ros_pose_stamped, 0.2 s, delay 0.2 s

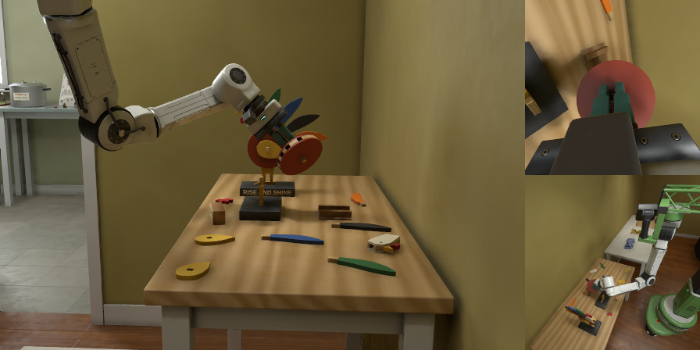R 761 359 971, 70 -1 -71, 71 -3 70, 10. Base. Camera 767 -1060 1175, -6 98 -19, 100 6 0
pose: {position: {x: 0.7606, y: 0.3591, z: 0.9705}, orientation: {x: 0.665, y: 0.643, z: 0.269, w: 0.267}}
gripper: {position: 0.0103}
base: {forward: 0.0000, left: 0.0000, turn_left: 0.000}

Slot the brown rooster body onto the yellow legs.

pose: {position: {x: 0.7378, y: 0.3687, z: 0.9759}, orientation: {x: 0.556, y: 0.736, z: 0.229, w: 0.311}}
gripper: {position: 0.0002}
base: {forward: 0.0002, left: 0.0000, turn_left: 0.000}
